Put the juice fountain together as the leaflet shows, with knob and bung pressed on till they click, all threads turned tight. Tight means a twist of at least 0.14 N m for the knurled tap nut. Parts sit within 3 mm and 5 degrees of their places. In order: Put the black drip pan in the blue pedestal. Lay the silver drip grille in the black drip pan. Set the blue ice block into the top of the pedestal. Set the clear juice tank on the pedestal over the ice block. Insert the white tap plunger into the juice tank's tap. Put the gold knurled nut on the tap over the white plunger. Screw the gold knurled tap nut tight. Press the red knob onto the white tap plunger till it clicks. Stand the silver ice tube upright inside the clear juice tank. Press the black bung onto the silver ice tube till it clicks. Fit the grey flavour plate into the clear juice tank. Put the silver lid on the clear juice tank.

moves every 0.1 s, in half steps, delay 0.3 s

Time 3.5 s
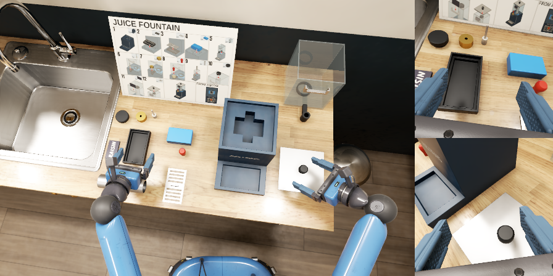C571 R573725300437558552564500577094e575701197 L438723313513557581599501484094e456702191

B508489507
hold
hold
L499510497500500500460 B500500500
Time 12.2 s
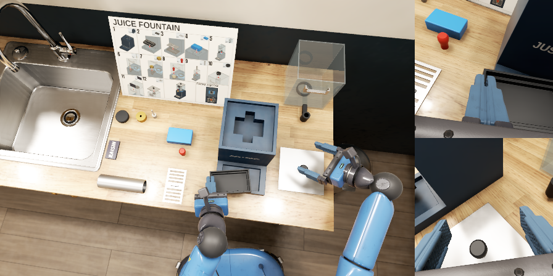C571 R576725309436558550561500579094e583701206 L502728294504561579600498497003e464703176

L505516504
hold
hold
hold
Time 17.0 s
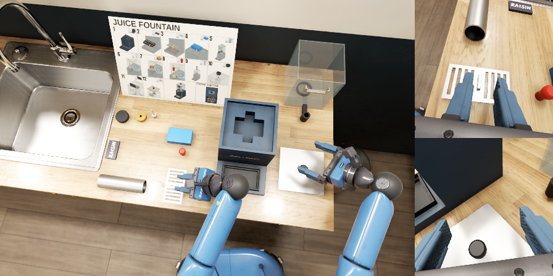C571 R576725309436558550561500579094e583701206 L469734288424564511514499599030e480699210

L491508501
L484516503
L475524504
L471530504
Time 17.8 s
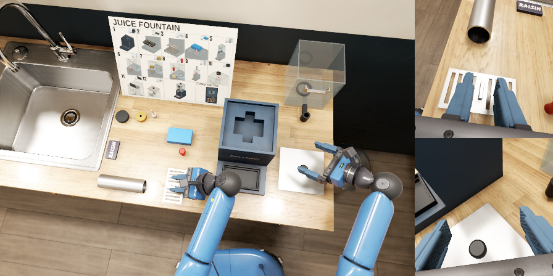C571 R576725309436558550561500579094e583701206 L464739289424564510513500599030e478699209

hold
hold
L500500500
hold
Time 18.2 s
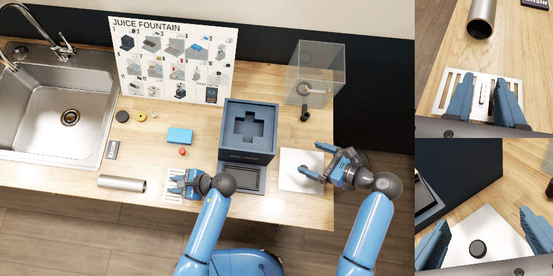C571 R576725309436558550561500579094e583701206 L462744289424564510513500599030e478699209

L500500500500502500470
hold
hold
L500498500
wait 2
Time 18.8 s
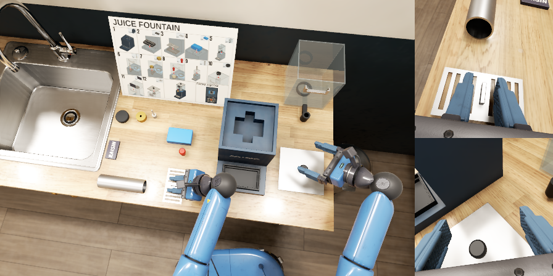C571 R576725309436558550561500579094e583701206 L462744289424564511514500599030e477699209

L500498500
L500492500
L503482499
L511468500500508500500
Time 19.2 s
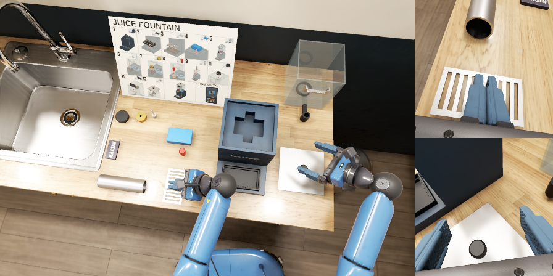C571 R576725309436558550561500579094e583701206 L462744289424564511514500599005e477699209

L521454501500518500500
L541446505501534498500
L559446507501548498500
L576454507501558498500
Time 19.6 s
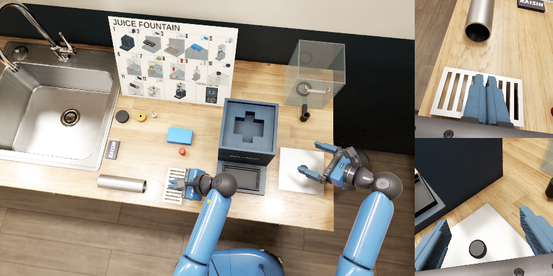C571 R576725309436558550561500579094e583701206 L463740289425564513517500599005e477700208

L586464504501562498500
L590474506501564498500
L592480506501564498500
L594486505499564497500
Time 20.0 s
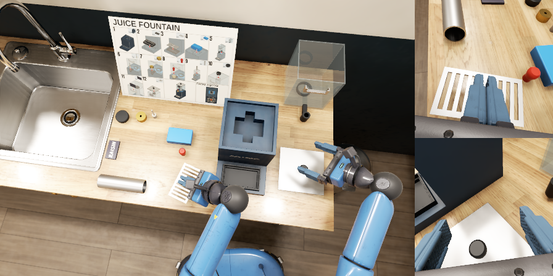C571 R576725309436558550561500579094e583701206 L478728291437566541554499584005e476702197

L594492505497564497500
L593498509497564497500
L592504511499564497500
L584512514499562497500
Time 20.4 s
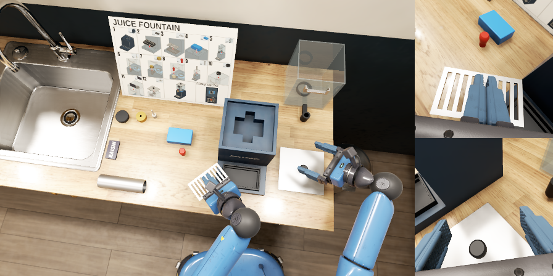C571 R576725309436558550561500579094e583701206 L499724292464567565587499550005e473703191

L573520516497556497500
L549528516497544497500
L529532513499528497500
L514528507501514498500
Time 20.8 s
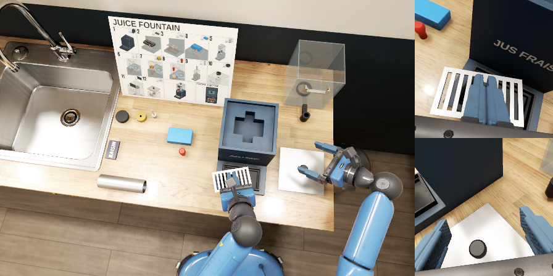C571 R576725309436558550561500579094e583701206 L518726294498568573600498505005e472703190

L503518503500506500500
L498510499
hold
L500500500
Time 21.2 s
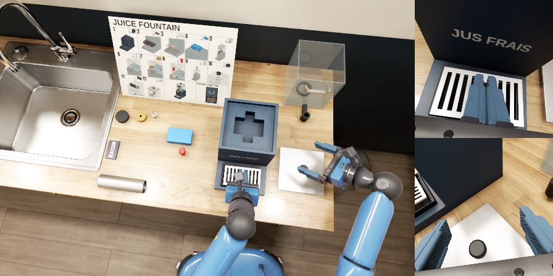C571 R576725309436558550561500579094e583701206 L524731297512568572599497487005e472703190

hold
L500500500
L500504500
L499508502498498499500
L499510502
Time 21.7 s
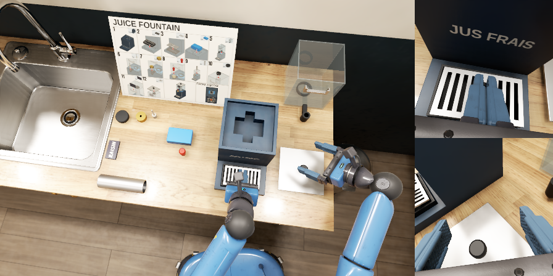C571 R576725309436558550561500579094e583701206 L524732297512569572599497486005e471703190

L496506505
L495502507
L496502505506500502500
L497504501511500504500
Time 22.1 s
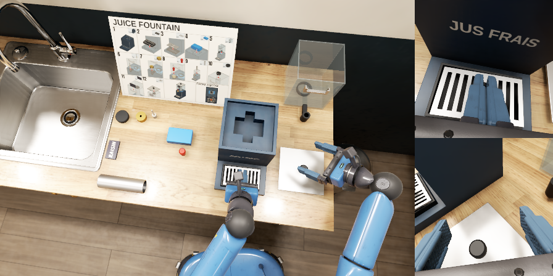C571 R576725309436558550561500579094e583701206 L524734297512569571599497487005e472703190

L501508498511500504500
L503510499
L503510499
L501508498
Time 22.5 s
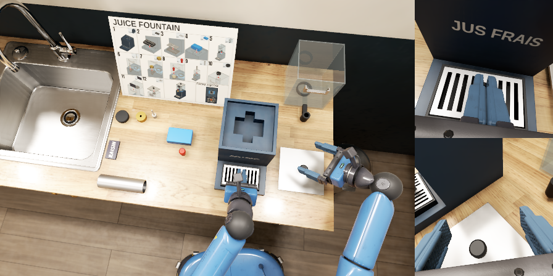C571 R576725308436558550561500579094e583701206 L523735298511566575599499487005e471703189

hold
hold
L500502500498500499519
hold
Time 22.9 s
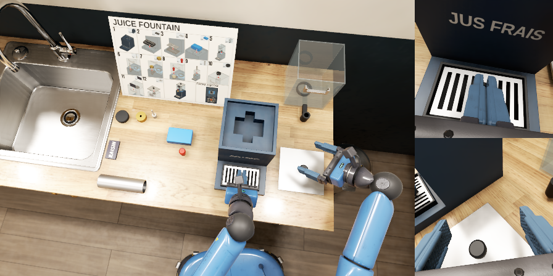C571 R576725309436558550561500579094e583701206 L523737298510565576599500487005e471703188

hold
hold
hold
L500498500
hold
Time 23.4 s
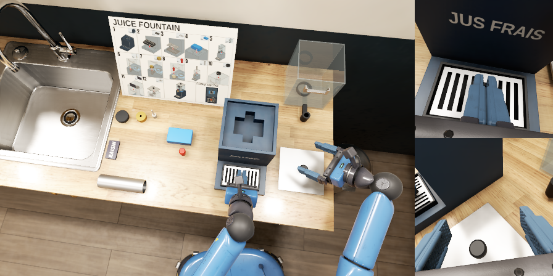C571 R576725309436558550561500579094e583701206 L523737298510565576599500487009e471703188

hold
hold
R520498503500514500500 L500490500
R545496506500530500500 L496478499500496500500
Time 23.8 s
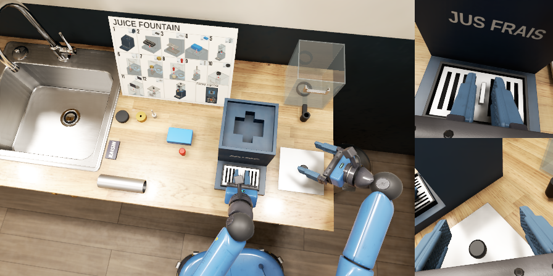C571 R576725309436558550561500579094e583701206 L523737298511565575599500487024e471703188

R574492508500548500500 L480460497502484501500
R592490511500562500500 L460446494504468501500
R583492507500554500500 L424448487506444500500
R558494504503538499500 L392458479510424502500
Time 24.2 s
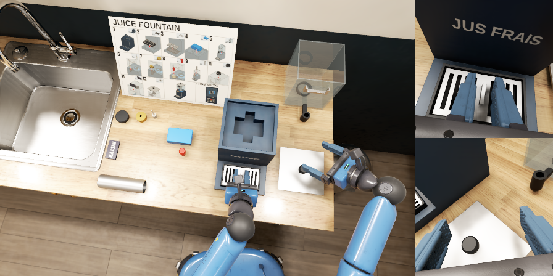C571 R583724310444558559573500569094e582702204 L522734298508565575599500489024e471703188

R528496504501520498500 L379476476509418503500
R508498503500506500500 L385488477509422505500
L415494481505442504500
L447498487503464503500
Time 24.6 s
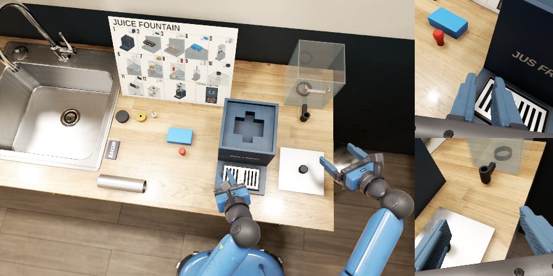C571 R598723311468557575592500539094e580703198 L504724294474561575594500534024e471703188

L475498493501482503500
R499500497
hold
L500500500
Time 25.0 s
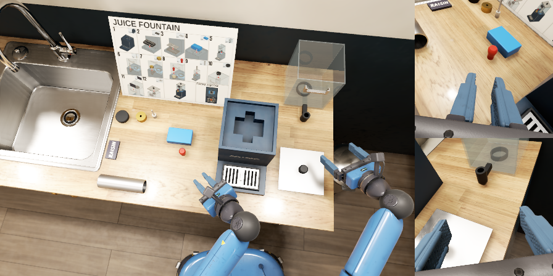C571 R599723312468557576592500539094e580703198 L488723290446558561575500566024e473703191

B500501499
B502508495
B505521487
B508536478
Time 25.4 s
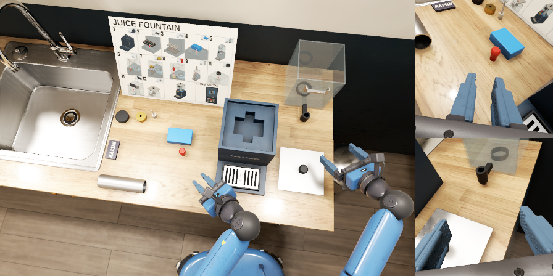C571 R599723311469557576592500539094e580703198 L488723290446557561575500566024e473703191

B511548471
B514554467
B514556465
B513552467
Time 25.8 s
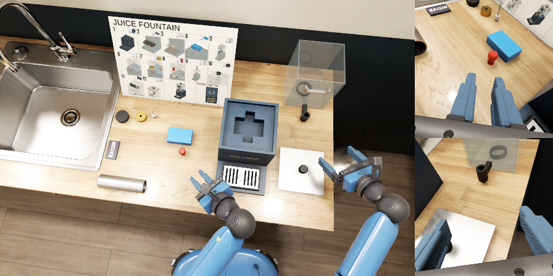C571 R595723309473557577594500533094e568703197 L483722294449557565579501562024e460703197

B511545471
B508533478
B505518487
hold
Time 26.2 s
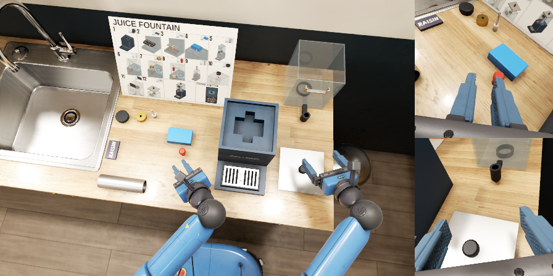C571 R582722307481558580597499523094e547703197 L470723304457558569585500553024e440703208

hold
hold
hold
hold
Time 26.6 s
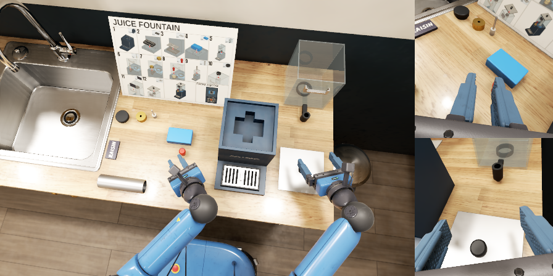C571 R581723306483558580598499521094e543703198 L469723306458558570586500551024e436703211

hold
L491502507502492490540 B500500500
L487502512503482480540
L482506519504470465540
